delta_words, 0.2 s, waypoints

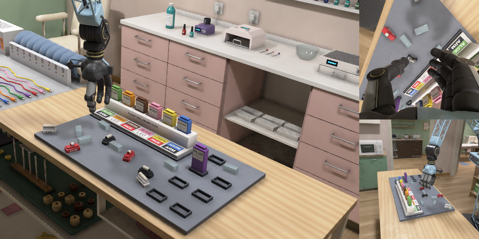R -258 683 1474, 1 100 4, 15 -4 99, 52, tips 0 -39 176, 30 36 178, 0 37 178, -30 36 178. Camera 1692, 3 44 90, 100 -8 0

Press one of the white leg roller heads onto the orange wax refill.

R left 56 down 12 away 6 ccw 6 close 1t500501500i500500500m500500500r500500500
